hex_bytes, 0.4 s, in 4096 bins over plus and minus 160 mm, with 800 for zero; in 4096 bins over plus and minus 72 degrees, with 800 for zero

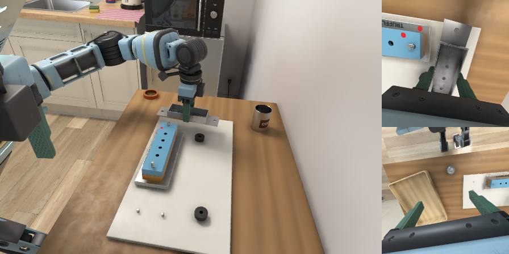R -169 210 163, 0 100 0, 0 0 100, 110. L 16 457 684, 0 100 0, 24 0 97, 52. Base. Camera 529, 3 60 80, 100 -5 0

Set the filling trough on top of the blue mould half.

80080080080080080000088E58365080080BAD59C7800800800
